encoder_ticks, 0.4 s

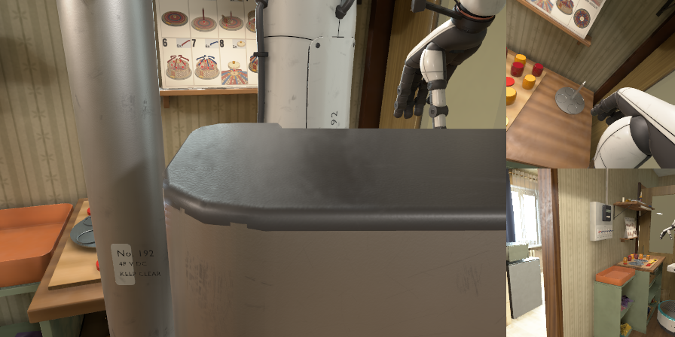R joints 53 -10 103 9 79 -83, 426 -286 318, 0 0 -100, 100 0 0, 136, tips 21 -16 175, 30 148 177, 6 149 178, -18 150 173, -40 147 146. Torso joints 469. Base. Camera -282 76 443, 95 -2 -32, -2 -100 1
2651,1930,3214,2152,2947,1108,136,21,-16,175,30,148,177,6,149,178,-18,150,173,-40,147,146,469,0,0,2048

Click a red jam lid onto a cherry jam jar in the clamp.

2651,1932,3213,2151,2948,1108,136,21,-15,175,30,148,177,6,149,178,-18,150,173,-40,147,146,469,5,-110,2162
